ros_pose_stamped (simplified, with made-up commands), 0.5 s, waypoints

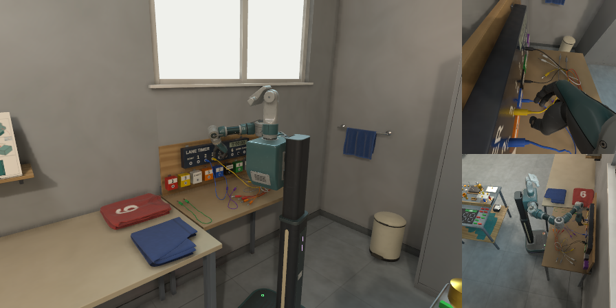R 607 -256 1033, 47 -2 -88, -51 -82 -25, 29, tips 15 25 124, 24 69 125, 6 69 125, -10 40 66, -22 40 59. Base. Camera -601 1145 1556, 59 -76 -26, -79 -61 0
pose: {position: {x: 0.6072, y: -0.2561, z: 1.0325}, orientation: {x: -0.924, y: 0.294, z: -0.236, w: 0.063}}
gripper: {position: 0.0289}
thumb: {thumb_x: 0.0155, thumb_y: 0.0248, thumb_z: 0.1242}
index: {index_x: 0.0239, index_y: 0.0685, index_z: 0.1250}
middle: {middle_x: 0.0062, middle_y: 0.0689, middle_z: 0.1248}
ring: {ring_x: -0.0096, ring_y: 0.0402, ring_z: 0.0655}
little: {little_x: -0.0217, little_y: 0.0397, little_z: 0.0586}
base: {forward: 0.0000, left: 0.0000, turn_left: 0.000}

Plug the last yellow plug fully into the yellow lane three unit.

pose: {position: {x: 0.5271, y: -0.2686, z: 1.0662}, orientation: {x: -0.963, y: 0.175, z: -0.193, w: 0.063}}
gripper: {position: 0.0286}
thumb: {thumb_x: 0.0155, thumb_y: 0.0252, thumb_z: 0.1242}
index: {index_x: 0.0239, index_y: 0.0681, index_z: 0.1248}
middle: {middle_x: 0.0062, middle_y: 0.0685, middle_z: 0.1248}
ring: {ring_x: -0.0097, ring_y: 0.0402, ring_z: 0.0649}
little: {little_x: -0.0208, little_y: 0.0388, little_z: 0.0601}
